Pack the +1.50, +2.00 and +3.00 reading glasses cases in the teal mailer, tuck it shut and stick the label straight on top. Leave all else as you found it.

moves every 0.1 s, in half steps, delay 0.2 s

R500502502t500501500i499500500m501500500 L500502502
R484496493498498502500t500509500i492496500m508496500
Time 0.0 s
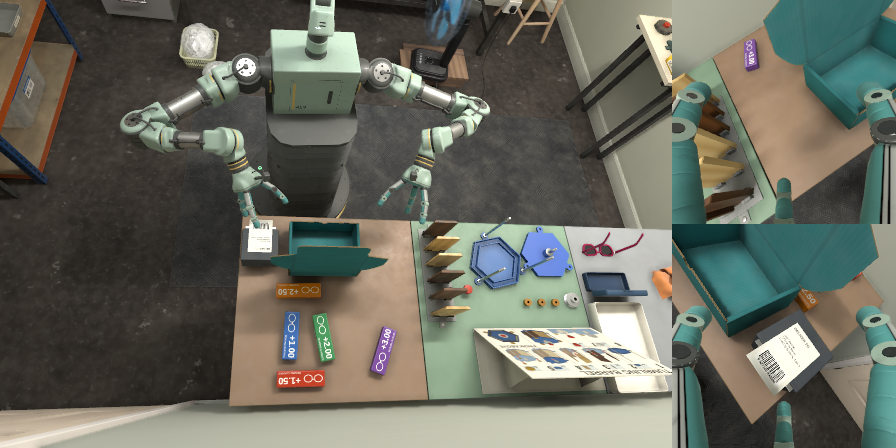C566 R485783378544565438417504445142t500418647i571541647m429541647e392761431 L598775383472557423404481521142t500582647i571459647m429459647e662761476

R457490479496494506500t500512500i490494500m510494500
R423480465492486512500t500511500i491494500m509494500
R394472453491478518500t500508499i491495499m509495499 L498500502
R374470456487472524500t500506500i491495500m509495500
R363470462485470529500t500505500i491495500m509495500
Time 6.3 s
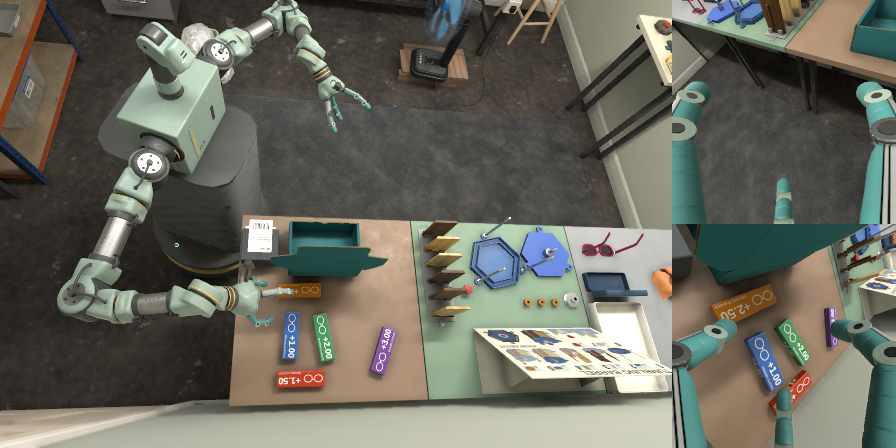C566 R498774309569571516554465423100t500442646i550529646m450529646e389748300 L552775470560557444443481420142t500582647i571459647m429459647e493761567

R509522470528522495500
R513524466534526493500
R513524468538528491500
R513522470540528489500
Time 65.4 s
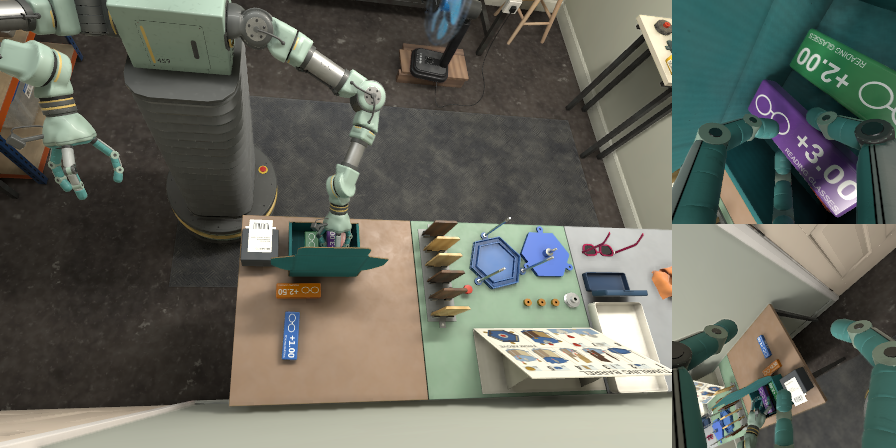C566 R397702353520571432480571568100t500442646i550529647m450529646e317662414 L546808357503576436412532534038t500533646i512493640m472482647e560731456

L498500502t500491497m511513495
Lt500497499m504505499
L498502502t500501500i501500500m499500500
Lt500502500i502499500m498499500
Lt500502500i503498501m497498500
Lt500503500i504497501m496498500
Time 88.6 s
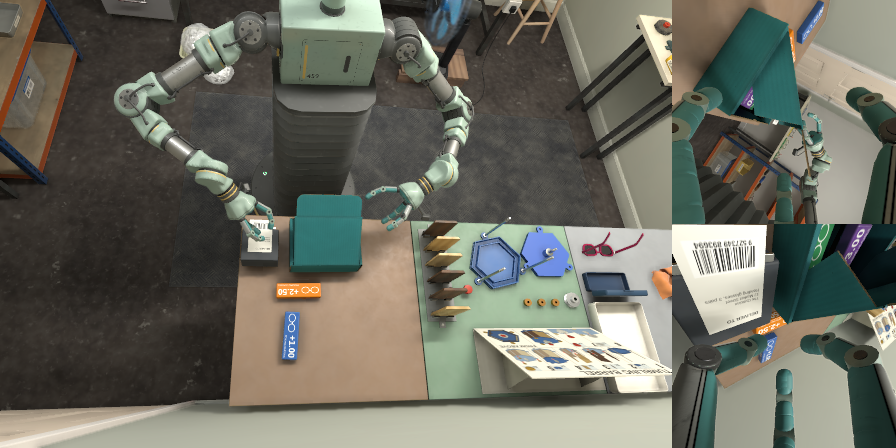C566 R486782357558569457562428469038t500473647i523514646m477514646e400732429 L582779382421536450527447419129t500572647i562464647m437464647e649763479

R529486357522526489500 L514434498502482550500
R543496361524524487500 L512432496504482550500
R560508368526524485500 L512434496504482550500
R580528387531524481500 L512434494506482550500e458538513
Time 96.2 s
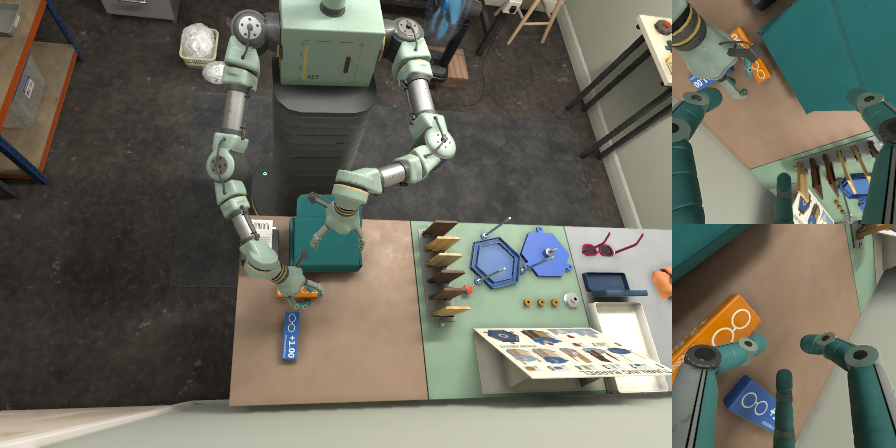C566 R527801318566572478526450417038t500473647i523514646m477514646e461743395 L539747349500599489497511599129t500572647i562464647m437464647e595702396

R512504508 L501528528502498500500
R520506511500498500500 L503540542
R526508513 L504544546
R531510515 L502546548
R535512515 L502546548502500500500
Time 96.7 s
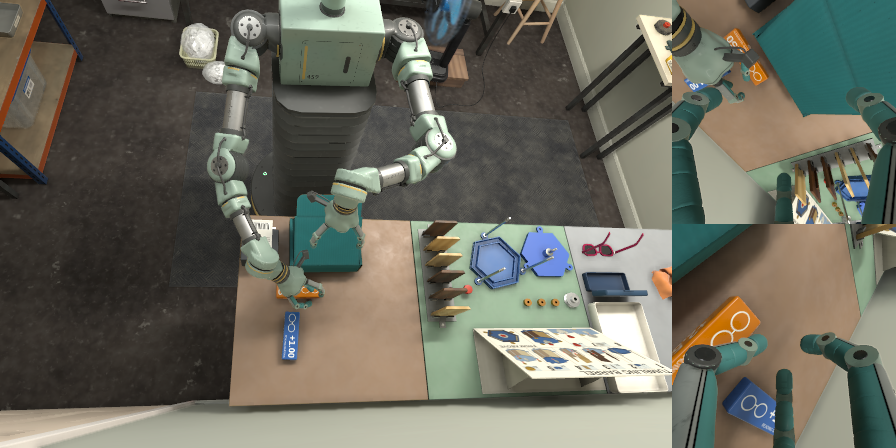C566 R529802318566572478526450417038t500473647i523514646m477514646e463744395 L539750353500599490496510599129t500572647i562464647m437464647e598705396

R537512517 L502546548e514536506
R539512517 L502546548504498500500
R539512519 L502548548
R539514519 L502550550
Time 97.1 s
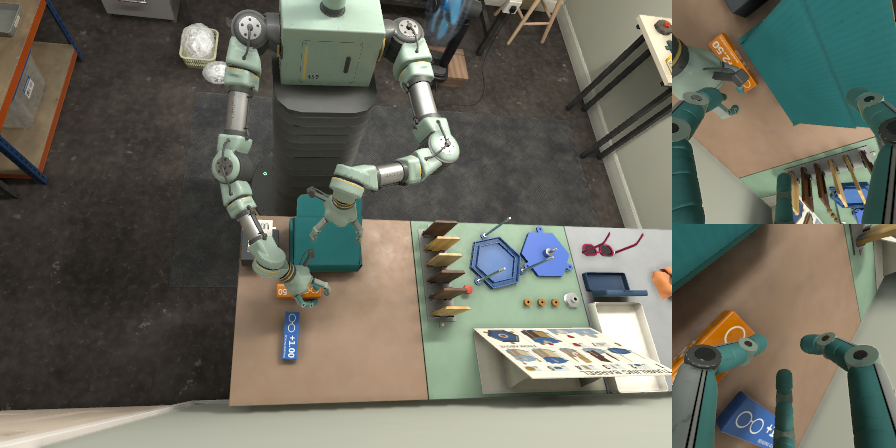C566 R534803320566572479527451417038t500473647i523514646m477514646e466745395 L539757360500600491496509599129t500572647i562464647m437464647e601710397

R539514519500498500500 L500564554
R541514517 L498578560504500500500
R539512517 L498594564506500500500e511570516
R535512517 L498604564508500500500e509582520
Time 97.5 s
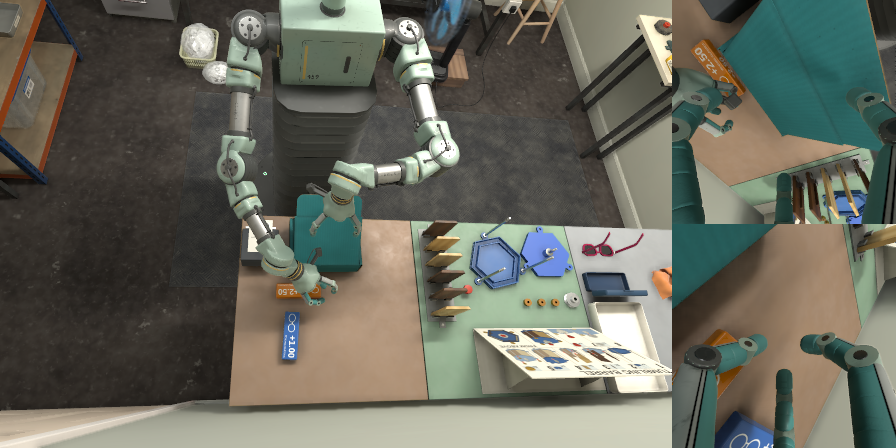C566 R539805322566572479527451417038t500473647i523514646m477514646e468746396 L539764366501600492495508600129t500572647i562464647m437464647e603714398

R531510517 L498614558508500502500
R527508517 L498616550510500502500
R523506517 L497610538512500502500
R519506517 L499600530512500500500
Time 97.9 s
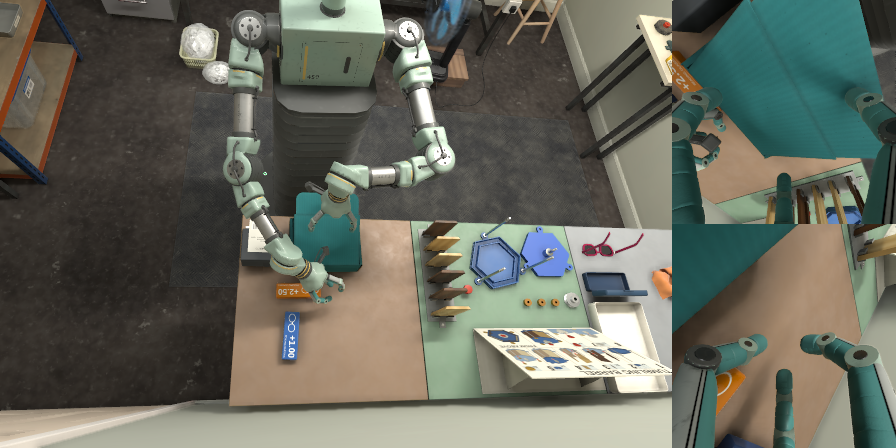C566 R545807324567572479527451417038t500473647i523514646m477514646e472747396 L539779375501600495495505600128t500572647i562464647m437464647e605725401

R515506516 L499586520512500500500
R511504516 L498570514e489552520
R508504514 L498550512496500500500
R508502514 L500532512482500501500
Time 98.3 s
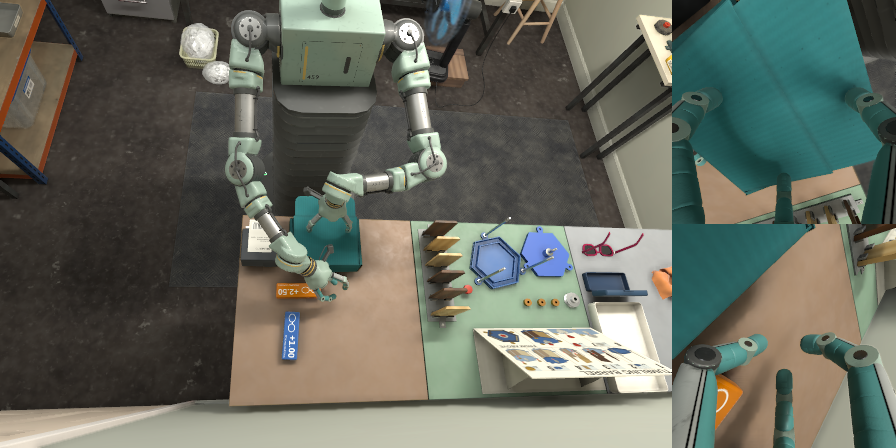C566 R548808326567572479527451417038t500473647i523514646m477514646e473748397 L539796380500600502495498600128t500572647i562464647m437464647e603738405

L500520514472500499500
L500514512468500499500
L500512508466500499500
L500512504466500499500
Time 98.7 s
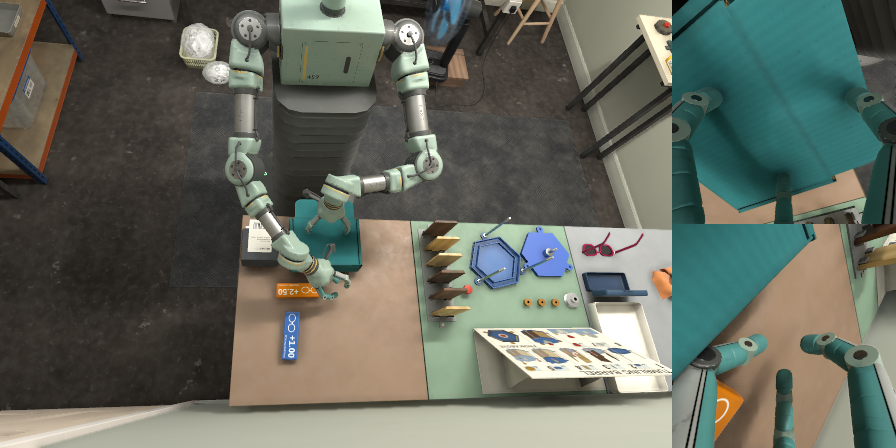C566 R550809327567572479527451418037t500473647i523514646m477514646e472749397 L538801382500600495495505600129t500572647i562464647m437463647e605743408

Rt500500499 L500512502468500497500
L500512498468500497500
R500502504 L502512494468500497500
L502512492470500499500
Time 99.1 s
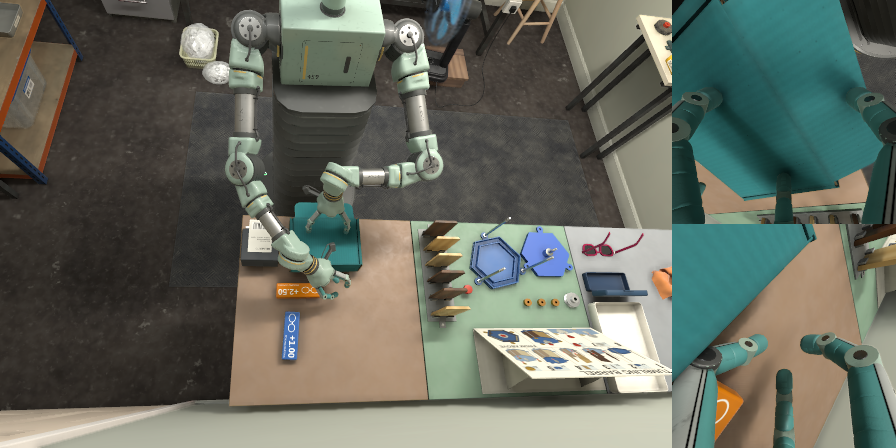C566 R550809328567572479528451417037t500474646i523514646m477514646e472748397 L538802382501598479495521598129t500573646i562464647m437463647e606746410

L502512490470500499500
Rt500498501 L502510488472500499500
Lt500497501
Lt500496501
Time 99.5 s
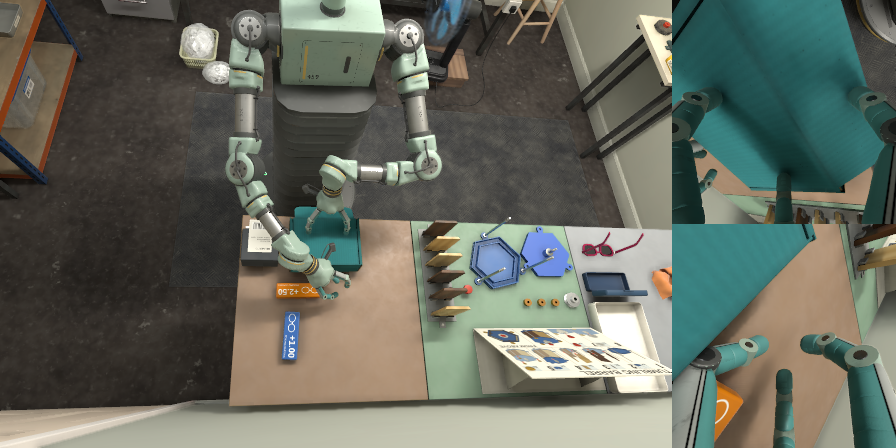C566 R550809327567572479527451417037t500474646i523514646m477514646e473749397 L538803380501594465496535594130t500575646i562464647m437463647e607749412

Lt500495501
Rt500498500
Lt500494502
hold
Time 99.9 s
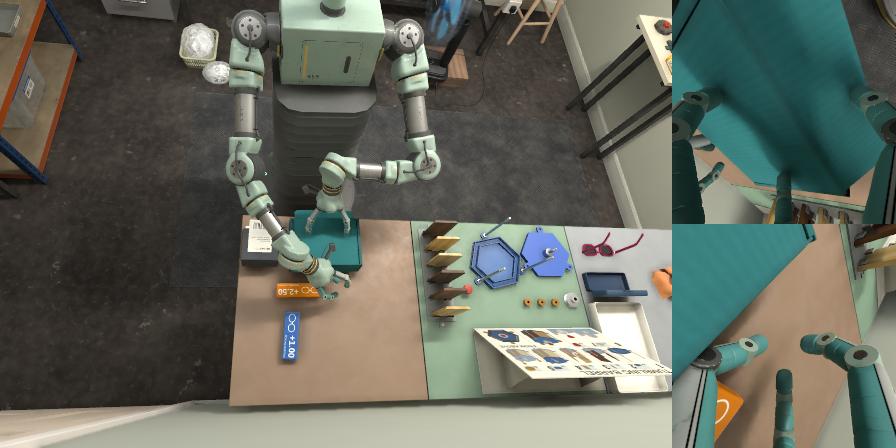C566 R550809328567572479527451418037t500474647i523514646m477514646e473749397 L538804380502592460496540591130t500575646i562464647m437463647e607750413

L502504498t500498502i504498500m496498500
L502504506t500505502i509495500m492496500
L500502514498498498500t500504502
L501504524t500506501
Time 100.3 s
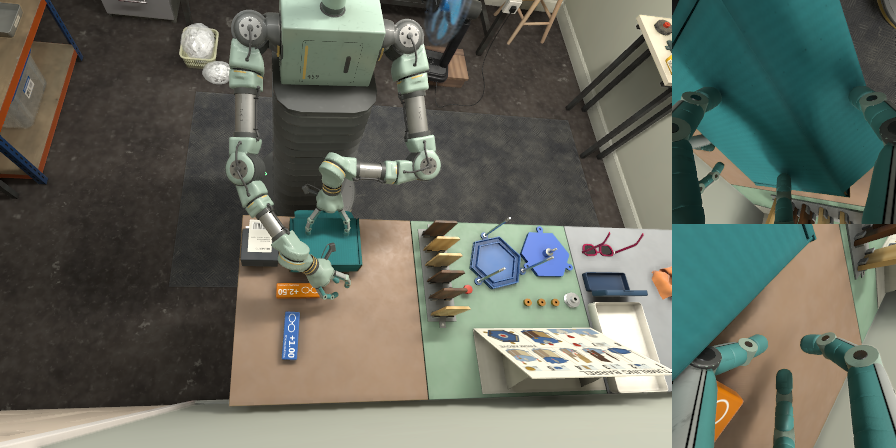C566 R550809328567572479527451417037t500473646i523514646m477514646e473749397 L538804380502592460496540591134t500575646i565463647m435462647e607750413

L499504528500498500500t500505500m499499500
L499502528500500500500t500505499
L501500526502500500500
L501500520t500501499
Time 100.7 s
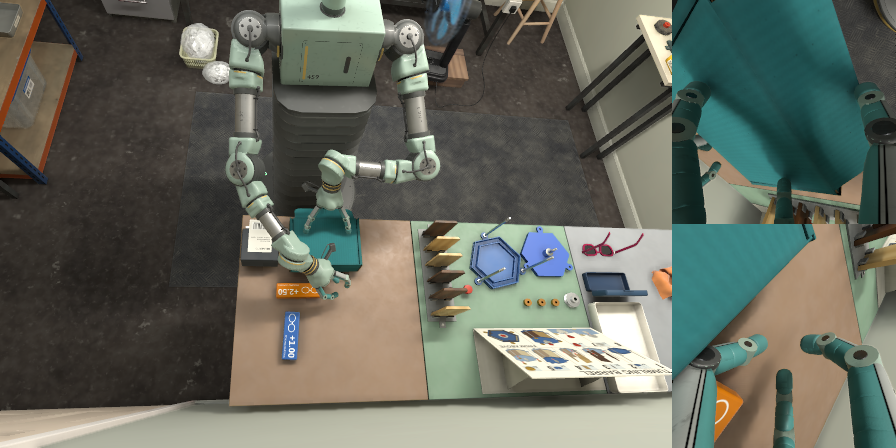C566 R550809327567572480527451417037t500473647i523514646m477514646e473749397 L538804382502592460495540592142t500582648i572459646m429459647e607750413

L500500512500500500500
L500500502492500498500
L500500494484500499500t500499500
L500500488478500499500t500498500
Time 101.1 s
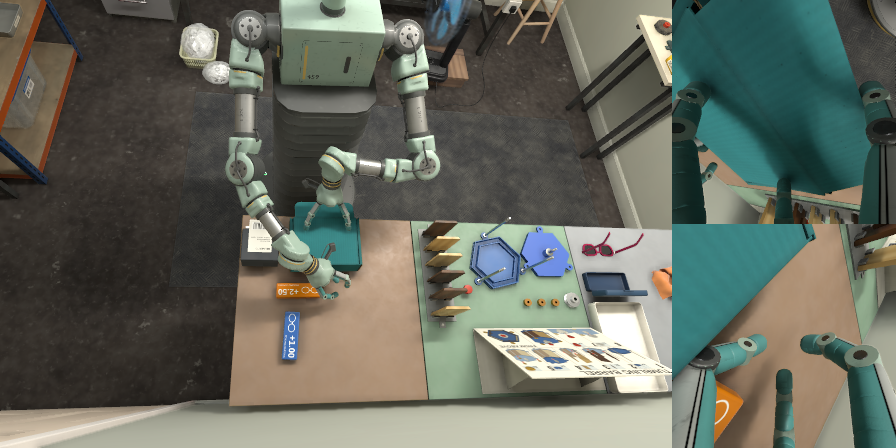C566 R550809328567572479528451417038t500473647i523514646m477514646e473749397 L538803385502592460496540592142t500584647i572459646m429459647e607751413

L500498486476500499500
L501492484474500499500
L501486480474500499500t500495501
L501480478474500499500t500494502
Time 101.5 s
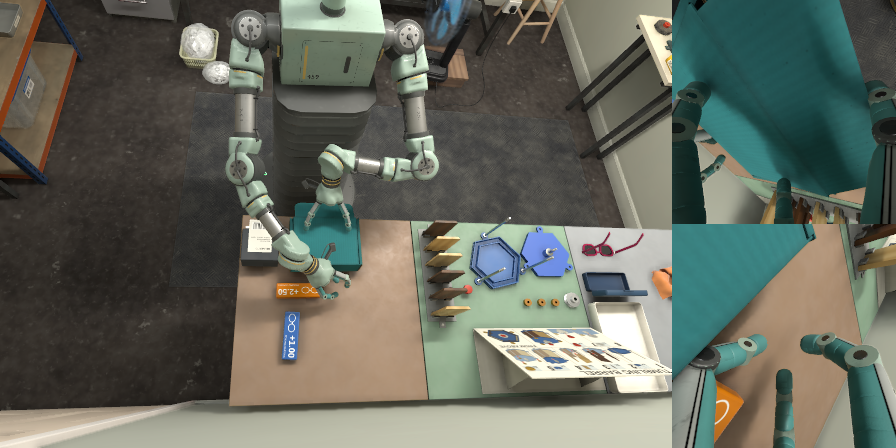C566 R550809328567572479528451417038t500473647i523514646m477514646e473749397 L538803384502588452496548588142t500586645i572459646m429459647e607752414

L501476476476500499500t500493503
L503470474480500499500t500492503
L503466470t500491504
L503464468490498500500t500491504
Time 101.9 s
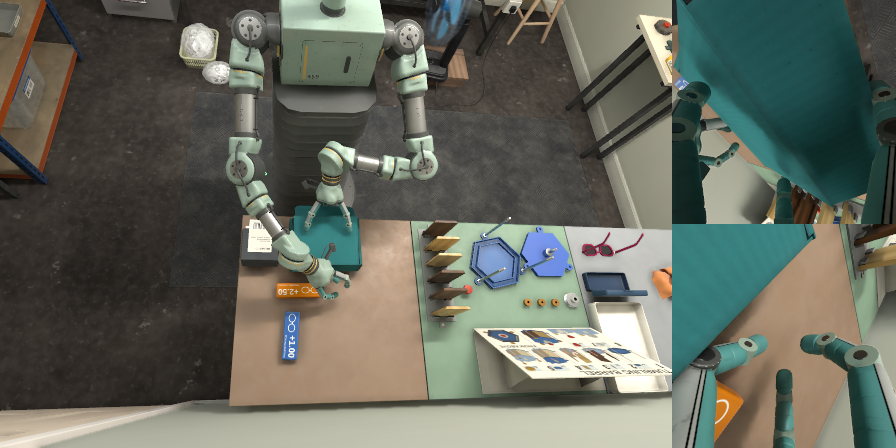C566 R550809327567572479527451417037t500473647i523514646m477514646e473749397 L538800381503581442496558581142t500586644i572459646m429459647e607754415

L503462466t500492504
L503464464504498500500t500493503
L503464460516500499500
L503464456526500501500t500496502
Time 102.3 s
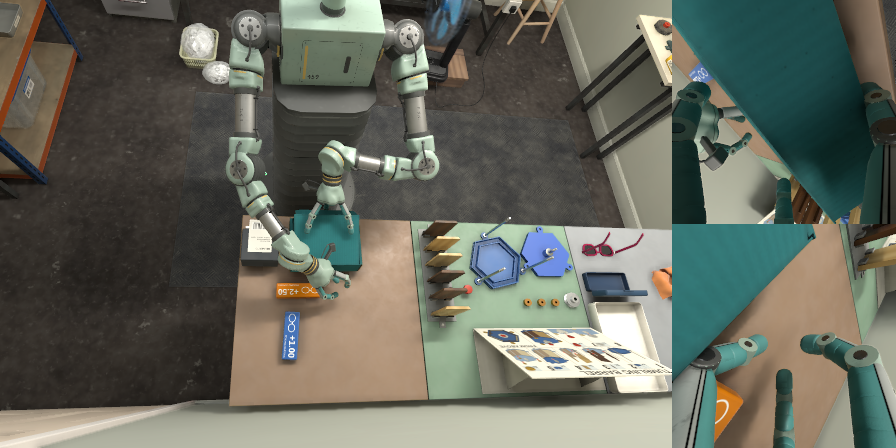C566 R550809327567572479528451417037t500473647i523514646m477514646e473749397 L539794376503579438496562579142t500580647i572459646m429459647e607751413

L502466454530500501500
L503476456528500501500t500498501
Rt500499501 L501488458524500501500
L501498464520500501500t500498500
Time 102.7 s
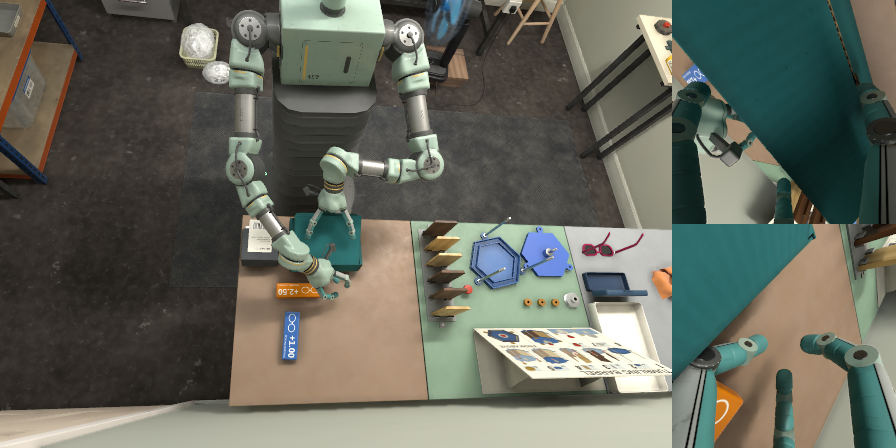C566 R550809327567572479528451417037t500473647i523514646m477514646e473749397 L539790369503587450496550587142t500580648i572459646m429459647e607743409

L501500472516500503500t500499500
L500496494502500502500
Rt500499500 L499486518488500500500
L498474546470500499500
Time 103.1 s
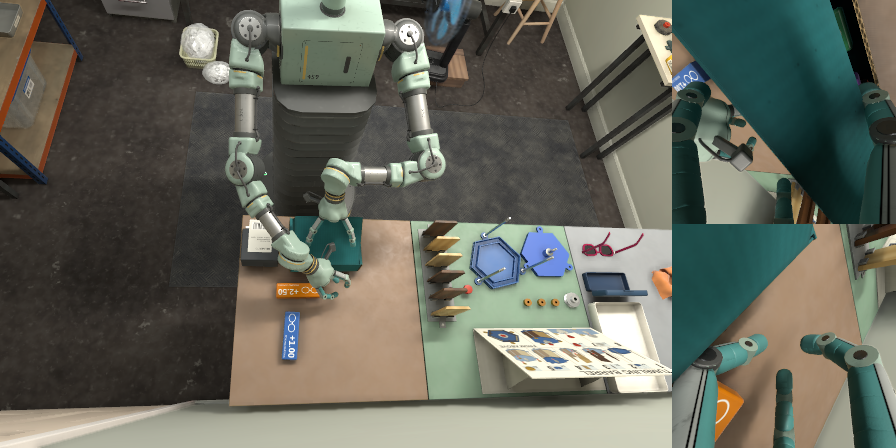C566 R550809328567572480528451417038t500473647i523514646m477514646e473749397 L539790365502591458496542591142t500581647i572459646m429459647e606740407

Rt500500499 L496462568462500497500t500499500
L497448580
L497434582486500500500
L496424566504500500500t500501500
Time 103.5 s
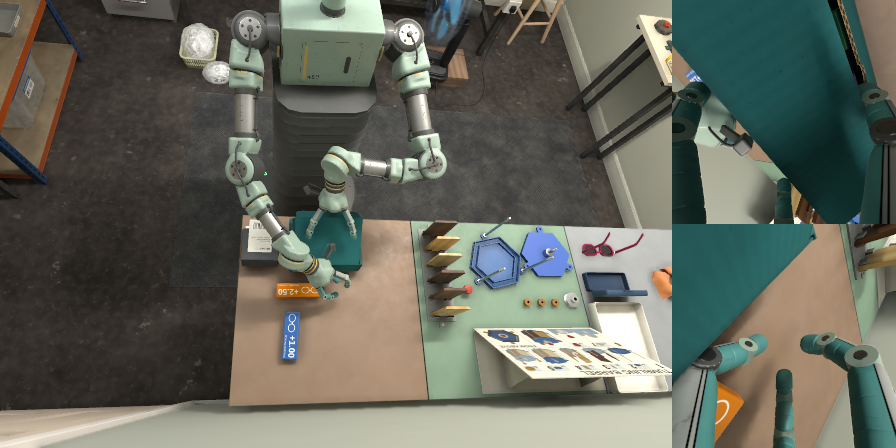C566 R550809328567572480528451417037t500474647i523514646m477514646e472749397 L539784373503583445496555583142t500580647i572459646m429459647e607741408

Rt500499500 L496426550514500502500
L497438532518500499500t500502500
L499452522516498499500
Rt500499500 L500470514
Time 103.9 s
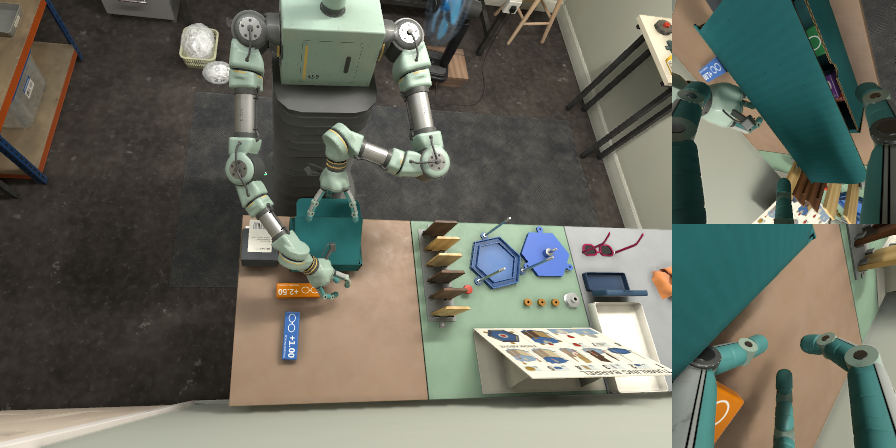C566 R550809328567572479527451417037t500473646i523514646m477514646e473749397 L538773381502585447496553585142t500581647i572459646m429459647e606731403

hold
L500496506502500500500
hold
hold
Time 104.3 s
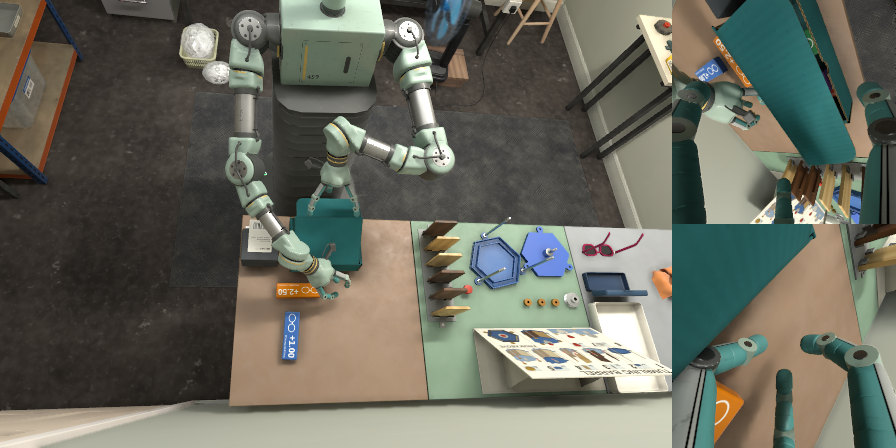C566 R550809328567572479527451417037t500473646i523514646m477514646e473749397 L539769383503587451496549587142t500582647i572459646m429459647e605725401

hold
L500500498502500500500t500491500i492504500m507504500
L500498496504500500500t500488500i489506500m511506500
L500496492506500500500i490506500m510506500
L500494492506500500500t500492499i491505499m509505499
L500494492506500502500t500494500i490506500m509506500
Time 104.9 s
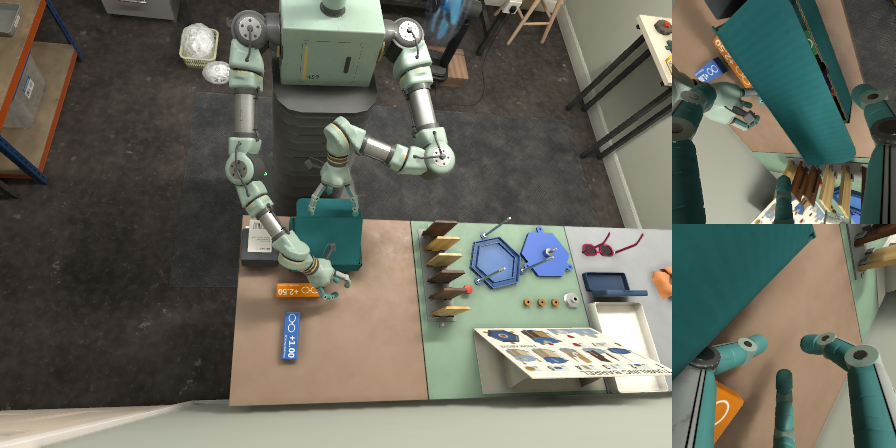C566 R550809328567572479527451417038t500473646i523514646m477514646e472749397 L538769382503588452496548588134t500575647i565462647m435462647e605725401

Rt500500501 L500494492506500502500t500494500i490506500m509506500
L502496492506500502500t500494500i495503500m504503500
L502496492506500500500t500493500i496502500m504502500
L502494492506500500500t500493500i497502500m504502500
